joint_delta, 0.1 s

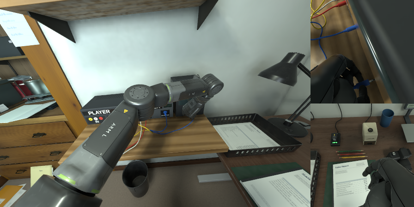R joints 138 64 -97 120 -89 101 -34, 459 -280 162, 38 42 -82, 18 -91 -38, 50, tips 15 2 125, 15 91 125, 7 43 74, -10 40 66, -21 39 60. L joints 113 11 -105 52 -91 100 -5, 668 157 33, 48 -8 -88, 56 -74 37, 0, tips 18 -36 106, 18 -57 108, 6 -45 63, -10 -42 56, -22 -42 51. Torso joints 180. Base. Head 33 22. Camera 159 48 407, 71 50 -50, 53 -84 -9

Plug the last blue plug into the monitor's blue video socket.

R500500500500500500500499t500500500i500499500m500500500r500500500l500500500 L497495498478497496483499t501493497i501507497m500500501r500500501l501501501
